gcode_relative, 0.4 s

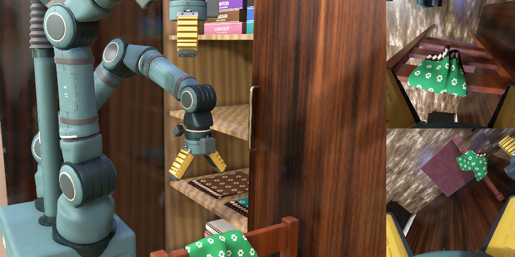R 182 -463 1412, 0 0 -100, 52 86 0, 87. L 308 -291 1105, 0 0 -100, 100 -1 0, 87. Camera -220 -1177 1441, 49 85 -20, 87 -50 0

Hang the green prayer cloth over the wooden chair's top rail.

M2
